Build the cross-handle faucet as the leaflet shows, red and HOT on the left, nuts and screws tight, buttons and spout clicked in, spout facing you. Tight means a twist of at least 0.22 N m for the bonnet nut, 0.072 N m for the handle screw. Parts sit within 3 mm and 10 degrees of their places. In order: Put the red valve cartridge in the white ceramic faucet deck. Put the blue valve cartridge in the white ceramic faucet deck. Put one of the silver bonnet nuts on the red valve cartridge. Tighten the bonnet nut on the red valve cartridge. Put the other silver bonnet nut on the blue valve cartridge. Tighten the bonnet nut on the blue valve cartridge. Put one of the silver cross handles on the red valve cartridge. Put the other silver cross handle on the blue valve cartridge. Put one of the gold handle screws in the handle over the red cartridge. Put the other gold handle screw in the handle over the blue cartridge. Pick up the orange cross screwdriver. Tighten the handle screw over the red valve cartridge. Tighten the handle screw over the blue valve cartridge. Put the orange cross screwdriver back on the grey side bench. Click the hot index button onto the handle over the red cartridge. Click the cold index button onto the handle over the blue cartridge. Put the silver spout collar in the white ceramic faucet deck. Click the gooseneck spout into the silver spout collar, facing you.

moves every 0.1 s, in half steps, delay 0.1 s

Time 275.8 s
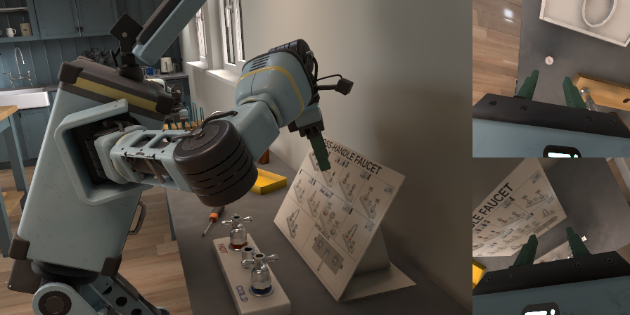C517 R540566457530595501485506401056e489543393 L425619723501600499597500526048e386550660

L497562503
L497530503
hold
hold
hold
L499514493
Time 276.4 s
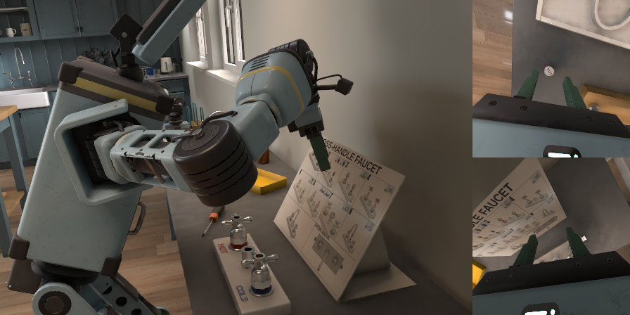C517 R540566456530595501485506401056e489543393 L425628724500600500597500526048e388552660

L498526489
L497532491
L497534497
L500534500
L500530500
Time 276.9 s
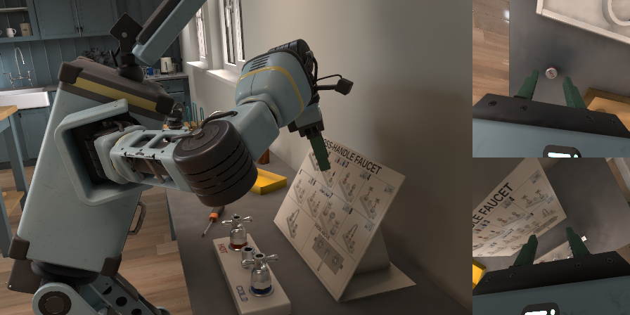C517 R540566457530595501485506401056e489543393 L424635722500600500597500526048e389554660

L500518500
hold
L500500500
L500500500501500501460
L500500500501500501460
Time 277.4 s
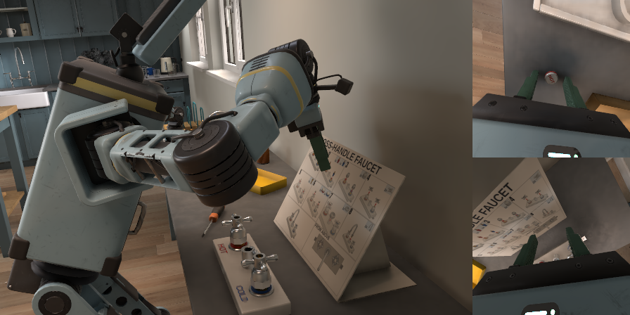C517 R540566457530595501485506401056e489543393 L424639722500600500597500525048e390554661

L500500500500500500460
L500500500500500500467
hold
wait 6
L499502499
hold
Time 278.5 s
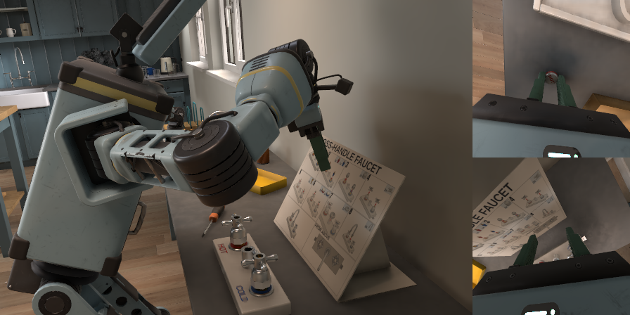C517 R540566457530595501485506401056e489543393 L424639722499600500597500525024e390554661

hold
L500474500
L502444496
L503414486
L508394473499502499500e451466485
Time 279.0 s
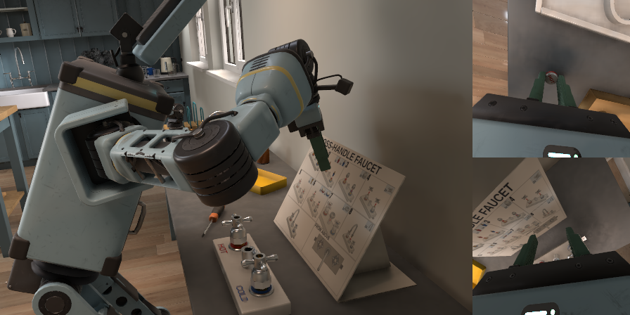C517 R540566457530595501485506401056e489543393 L425631722499600501597501525024e385550659

L513390455499506499500e445470482
L518398437500508500500e446472480
L523410422499508501500
L527420412497510500500
L529432402497510500500
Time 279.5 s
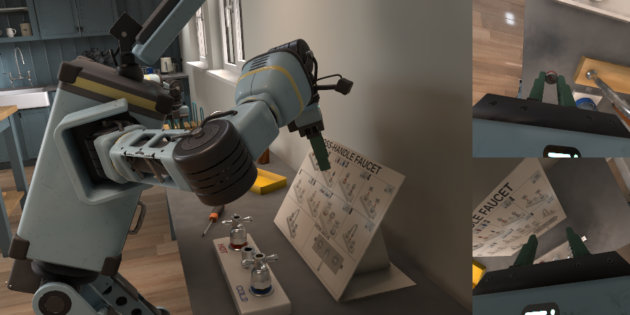C517 R540566457530595501485506401056e489543393 L429603705500600501598500520024e371541654

L531440395497510500500
L534448389497510500500
L535456388497510500500e489498494
L535462385497510500500e496504498
L537466384497510500500e507504505
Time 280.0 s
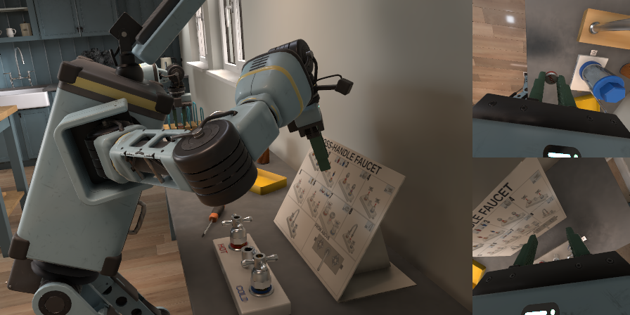C517 R540566456530595501485506401056e489543393 L438588676500600501599500510024e366539651

L537472381499510501500e518506511
L537476381497510500500e529512517
L537480381497510500500
L538480380497510500500
L537486378497510500500
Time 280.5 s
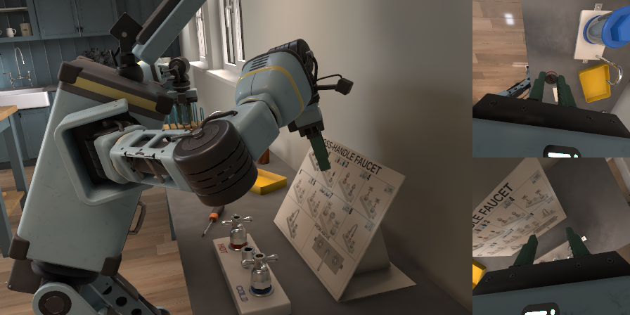C517 R540566457530595501485506401056e489543393 L448581644500600501600500501024e376542656

L537488378497510500500
L537490378499510501500
L539492377499510501500e665554519
L539494377497512500500e668534499
L539494377497512500500e661500482
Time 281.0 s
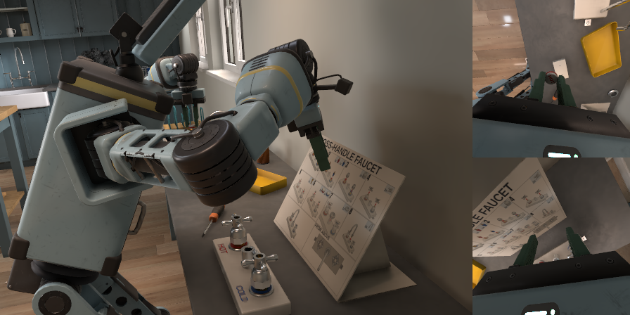C517 R540566457530595501485506401056e489543393 L458578612500600501600500492024e414554662

L536496377499510501500e648468469
L534498378499510501500e633442455
L536500380499510501500e627440440
L536504380499510501500e627462426
L537506378497510500500e622478411
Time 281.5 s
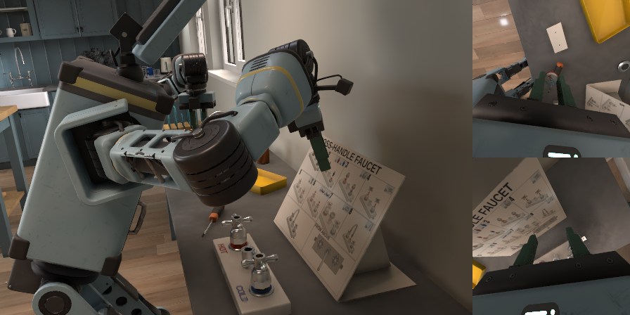C517 R540566457531595501484506401056e489543393 L468577579500600501598500482024e452542647

L537508378497510500500e610484404
L536508377497510500500
L536512377497510500500
L537518378497510500500
L536520380497510500500
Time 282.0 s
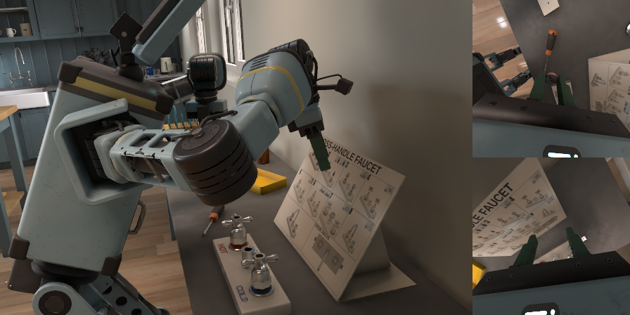C517 R540566457530595501484506401056e489543393 L478579546500600501596501473024e478539617

L536522380497510500500
L536528380499510499500
L536536382499510499500
L535544388497510500500
L532558396497512500500
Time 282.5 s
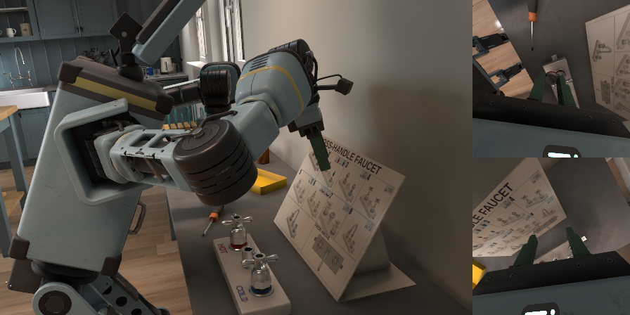C517 R540566456530595501484506401056e489543393 L487587514500600501593501464024e488543586

L527568412497510500500
L518564443
L511552474
L506530492
L501510499
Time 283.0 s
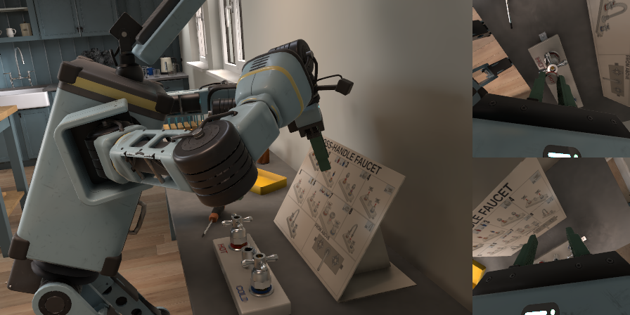C517 R540566456530595501485506401056e489543393 L492602498500600500591501459024e488550574

hold
hold
L501514499501502499500
L501530499
L502536496
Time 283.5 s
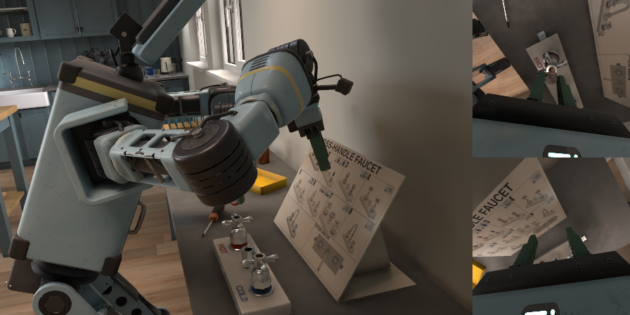C517 R540566457530595501485506401056e489543393 L492605498500600500591500459024e488552574

L502534496
L501530499
L500524500
L500518500
L500516500
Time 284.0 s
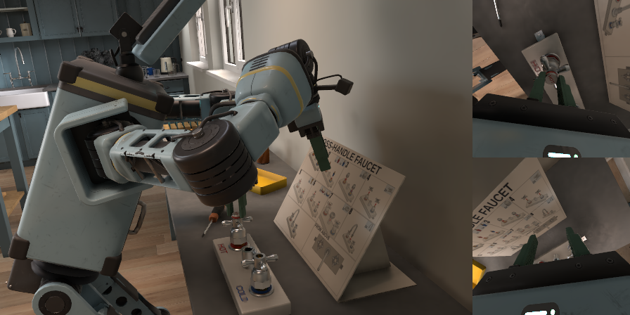C517 R540566457530595501485506401056e489543393 L493612497500600500591500459024e488555573

L501516499
hold
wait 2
L500506500
L500498500
L500496500
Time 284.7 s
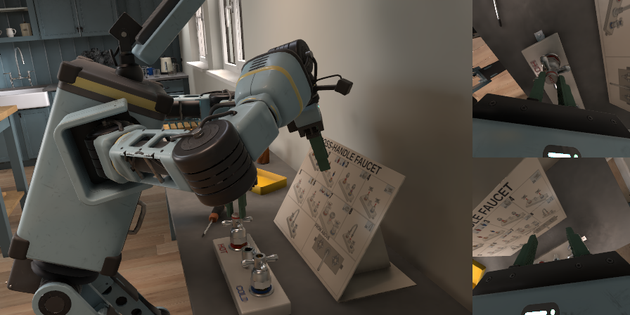C517 R540567456530595501485506401056e489543393 L493612497500600501591500459024e488555573

hold
hold
hold
L501496499500500500520
hold
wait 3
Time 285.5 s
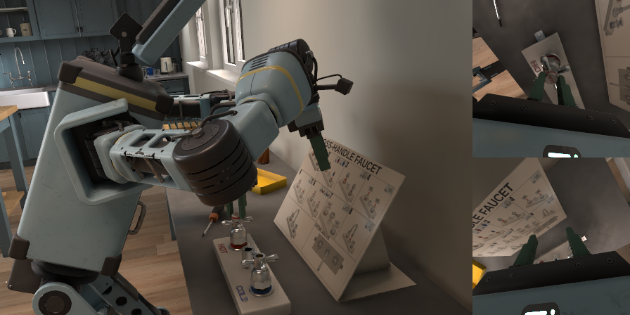C517 R540566457530595501485506401056e489543393 L493612497500600500591500459032e488555573

hold
hold
hold
L498476504
L500452511501492501500
L504442537503462500500e500462533
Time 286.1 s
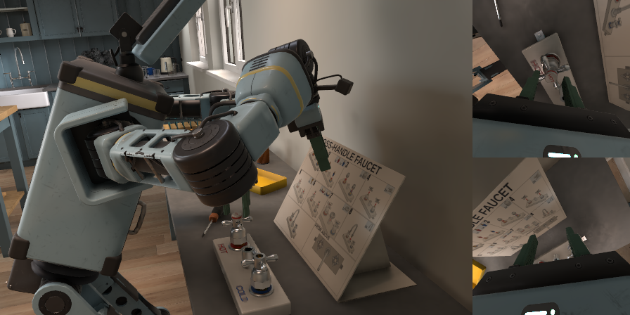C517 R540566456530595501485506401056e489543393 L493608498500600500591500459044e489552574

L509446565503432500500e499462561
L509450590501416501500
L510460605503410503500
L513464614504408502500
L512470619506408500504
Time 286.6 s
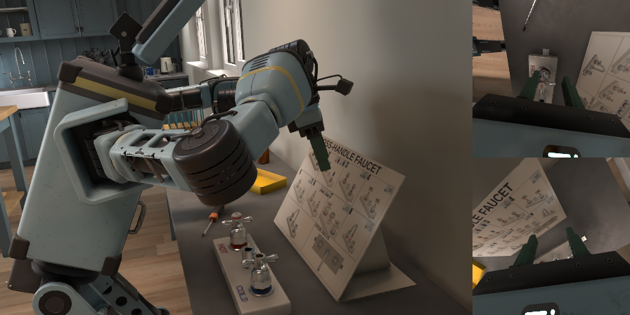C517 R540566457530595501485506401056e489543393 L495595520498600502596501528044e486544597

L512474619506408500500
L514478621506410500500
L512482622506412500500
L512484622507412499500e444480590
L514484624507414499500
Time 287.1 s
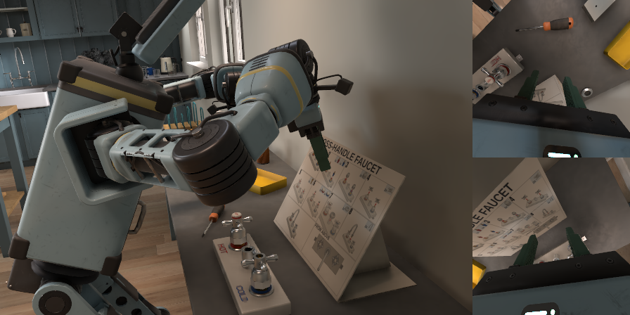C517 R540566457530595501485506401056e489543393 L498588553496600504541498591048e474539625

L514484624507414499500
L512486622509414497500
L514488621509414497500
L515490622509416497500
L512492622509416497500
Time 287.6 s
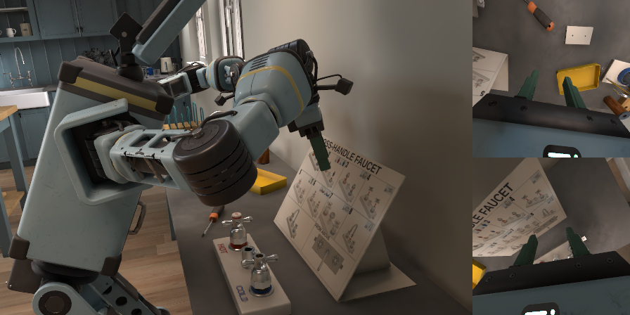C517 R540566457530595501485506401056e489543393 L502584587493600506460492591048e456538644

L512492622511416498500e443494539
L514492624510414496500e449492531
L514494624512414495500
L512496622513414496500
L514498621512414495500
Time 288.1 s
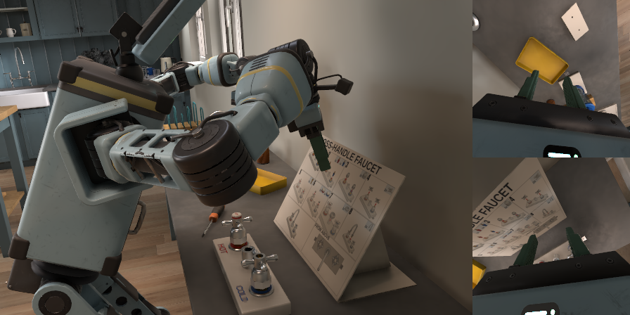C517 R540566457530595501485506401056e489543393 L505583621490599508406488532048e443538652

L514500621513412493500
L514504621513410493500
L514508618513410493500
L513514608514414495500e506500497
L512520592514422495500e509502495
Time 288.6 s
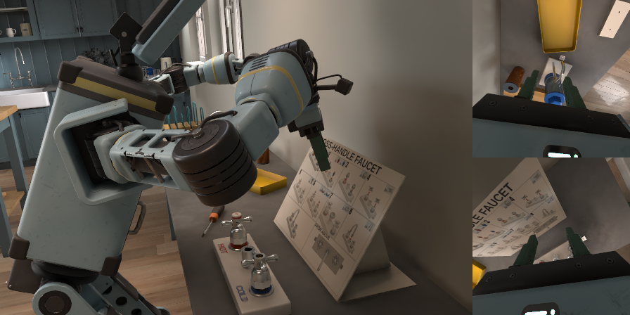C517 R540566457530595501485506401056e489543393 L509584654487599509415494448048e440540653

L509524563512448495500e506506497
L506526536506476497500
L504516516
L503504503501500499500
hold
